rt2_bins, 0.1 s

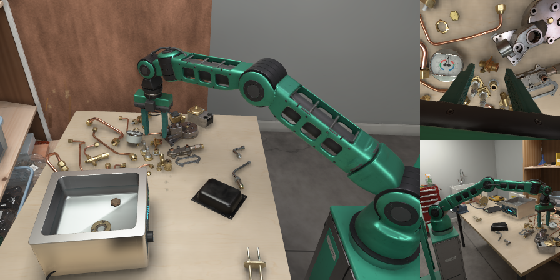R 938 -518 62, 0 0 -100, -98 22 0, 60. Camera 774 501 830, -3 -79 -62, -100 1 4

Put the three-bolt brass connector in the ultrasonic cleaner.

0 128 128 127 128 128 128 136
